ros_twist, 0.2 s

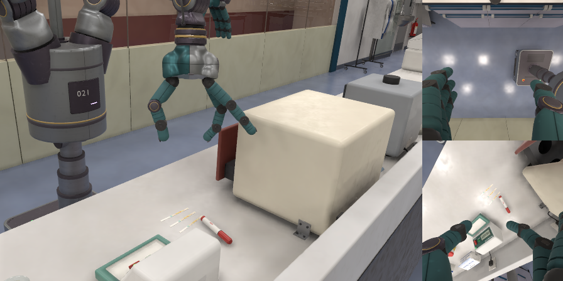R 945 -163 286, 13 -11 -99, 71 70 2, 93, tips 0 -71 232, 37 164 207, 0 50 233, -37 164 207. L 261 694 410, 1 0 -100, -1 -100 0, 202, tips 0 120 232, 37 -117 234, 0 -117 234, -37 -117 234. Camera 1621 -886 675, -59 71 -38, 76 65 5

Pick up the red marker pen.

right_twist: {linear: {x: 0.108, y: 0.036, z: -0.114}, angular: {x: -0.01, y: -0.05, z: -0.19}}
right_gripper: {position: 0.072}
right_thumb: {thumb_x: 0.000, thumb_y: 0.039, thumb_z: 0.000}
right_index: {index_x: 0.000, index_y: 0.000, index_z: 0.000}
right_middle: {middle_x: 0.000, middle_y: -0.036, middle_z: -0.070}
right_ring: {ring_x: 0.000, ring_y: 0.000, ring_z: 0.000}
left_twist: {linear: {x: -0.195, y: 0.034, z: -0.001}, angular: {x: 0.00, y: 0.00, z: 0.00}}
left_gripper: {position: 0.202}
left_thumb: {thumb_x: 0.000, thumb_y: 0.000, thumb_z: 0.000}
left_index: {index_x: 0.000, index_y: 0.000, index_z: 0.000}
left_middle: {middle_x: 0.000, middle_y: 0.000, middle_z: 0.000}
left_ring: {ring_x: 0.000, ring_y: 0.000, ring_z: 0.000}
